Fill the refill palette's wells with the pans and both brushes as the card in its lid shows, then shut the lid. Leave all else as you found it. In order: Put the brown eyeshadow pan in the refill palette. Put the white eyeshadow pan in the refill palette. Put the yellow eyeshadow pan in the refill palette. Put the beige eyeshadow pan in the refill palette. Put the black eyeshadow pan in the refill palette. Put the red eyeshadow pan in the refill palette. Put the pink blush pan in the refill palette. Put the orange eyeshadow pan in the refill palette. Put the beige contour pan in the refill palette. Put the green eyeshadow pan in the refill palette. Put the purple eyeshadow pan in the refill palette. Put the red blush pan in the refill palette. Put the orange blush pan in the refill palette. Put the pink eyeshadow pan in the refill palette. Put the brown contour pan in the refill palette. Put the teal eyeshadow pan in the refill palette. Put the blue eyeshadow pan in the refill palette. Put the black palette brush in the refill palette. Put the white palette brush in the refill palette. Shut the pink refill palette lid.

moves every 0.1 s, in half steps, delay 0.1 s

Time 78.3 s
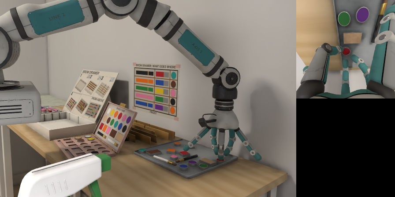C509 R563580466500600500532500595032t500476646i613463629m514519647r486519646l389464631e479462446

hold
hold
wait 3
R496510498
R496518498
R498514502
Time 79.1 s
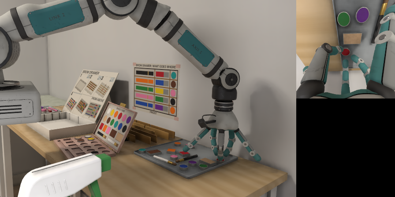C509 R563581466500600500532500595032t500476646i613463629m514519647r486519646l389464631e479462446

R502504504
R501502508
R501502508
R499504506
R500506502t500501500m499498500r501499500l498499498
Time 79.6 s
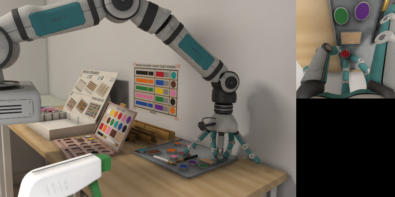C509 R563583468500600500532500595032t500476646i613463629m514519647r486519646l389464631e480465447

R500506500t500505500m497496500r503496500
hold
Rt500501500m499499500r501499500l499500499
R498500498t500503498i498501501m497497498r502498498l501500501
Rt500505497i495502504m497496497r502497497l505502504
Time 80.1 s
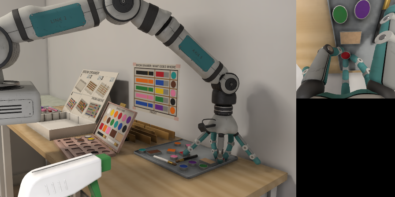C509 R564584468500600500532500595026t500479647i613463629m512517647r487517647l388464630e480466448

R498498498i493502506m496495498r503496498l507502506
R498486498t500505498i495502504m497496498l507502506
R494472497i497501502l506502505
R474468496500504500500l506502505
R447470491500508502500l503501502
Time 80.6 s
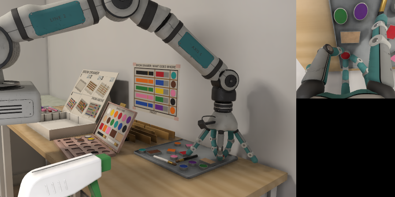C509 R562581468500600500533500595024t500480646i600468640m512516647r488516646l396466637e479463447

R415468484500514500500
R392468478500518500500
R378476476500518502500
R376488476500520502500
R373496480500520502500
